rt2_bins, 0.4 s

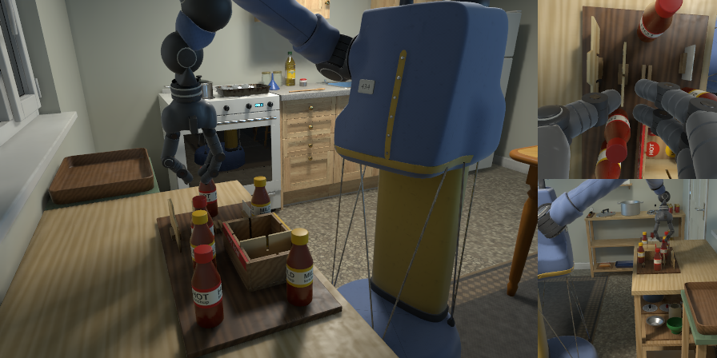R 762 -64 176, -10 -20 -98, -95 31 4, 14, tips 0 -18 176, 15 18 178, -15 18 178. Base. Camera 1108 639 443, -58 -74 -35, -78 63 -3

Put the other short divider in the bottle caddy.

0 129 128 79 128 128 128 232 128 128 128 128 128 128 128 128 128 128 128 128
